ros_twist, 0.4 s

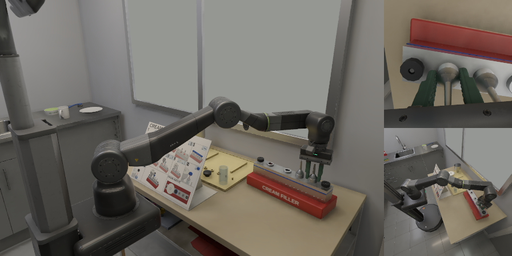R 695 -443 132, 0 0 -100, -20 98 0, 32. Base. Camera -298 -807 665, 65 70 -32, 73 -69 -2

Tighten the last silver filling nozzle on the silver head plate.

twist: {linear: {x: 0.001, y: 0.001, z: -0.001}, angular: {x: 0.00, y: 0.00, z: 0.03}}
gripper: {position: 0.047}
cmd_vel: {linear: {x: 0.000, y: 0.000}, angular: {z: 0.000}}
